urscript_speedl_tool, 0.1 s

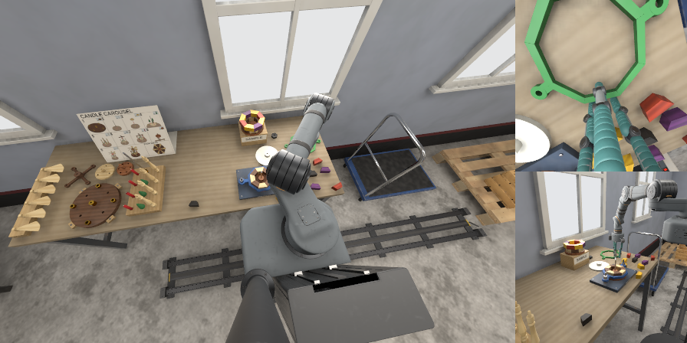R 284 924 613, -1 100 0, 95 1 30, 36. Base. Camera 938, 0 89 46, 100 0 0

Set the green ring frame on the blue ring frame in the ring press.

speedl(in_tool([0.000, 0.000, 0.000, 0.00, 0.00, 0.00]), a=5)
rq_move(255)
set_base([0.000, 0.000, 0.00])
